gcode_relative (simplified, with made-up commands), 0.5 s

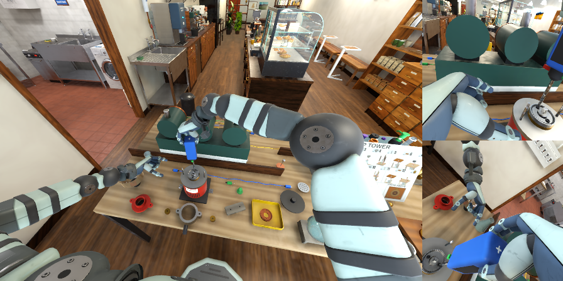R 507 174 1154, -3 -2 -100, 7 100 -2, 34, tips 1 12 102, 19 57 104, 6 61 104, -8 32 49. L 464 298 1015, 15 -85 -50, -98 -18 1, 49, tips 13 2 105, 13 -81 106, 5 -37 62, -9 -34 55. Base. Head 10 45. Camera 133 17 1565, 70 12 -71, 17 -98 0

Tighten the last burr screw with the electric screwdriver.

T1 G91 G1 X-0.4 Y-0.1 Z-1.5 A0.0 B0.0 C0.0 S15.8
T2 G91 G1 X0.0 Y0.0 Z0.0 A0.0 B0.0 C0.0 S48.9
